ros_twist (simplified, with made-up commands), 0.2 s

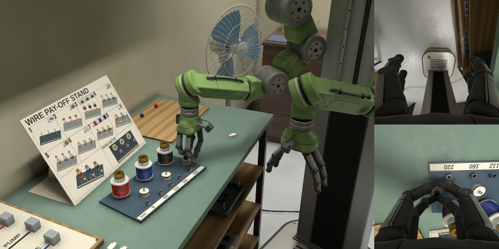R 401 -346 56, 1 -1 -100, 99 11 1, 0, tips 18 -5 147, 18 7 147, -18 6 146, -18 -7 146. L 386 36 125, 0 0 -100, 0 -100 0, 126, tips 18 74 147, 18 -74 147, -18 -74 147, -18 74 147. Base. Camera 1255 439 748, -65 -61 -45, -67 74 -3

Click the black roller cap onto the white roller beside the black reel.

right_twist: {linear: {x: 0.000, y: 0.000, z: 0.014}, angular: {x: 0.00, y: 0.00, z: 0.00}}
right_gripper: {position: 0.000}
right_thumb: {thumb_x: 0.000, thumb_y: -0.021, thumb_z: 0.004}
right_index: {index_x: 0.000, index_y: 0.029, index_z: 0.008}
right_middle: {middle_x: 0.000, middle_y: 0.023, middle_z: 0.004}
right_ring: {ring_x: 0.000, ring_y: -0.019, ring_z: 0.004}
left_twist: {linear: {x: 0.000, y: 0.000, z: 0.000}, angular: {x: 0.00, y: 0.00, z: 0.00}}
left_gripper: {position: 0.126}
left_thumb: {thumb_x: 0.000, thumb_y: 0.000, thumb_z: 0.000}
left_index: {index_x: 0.000, index_y: 0.000, index_z: 0.000}
left_middle: {middle_x: 0.000, middle_y: 0.000, middle_z: 0.000}
left_ring: {ring_x: 0.000, ring_y: 0.000, ring_z: 0.000}
cmd_vel: {linear: {x: 0.000, y: 0.000}, angular: {z: 0.00}}
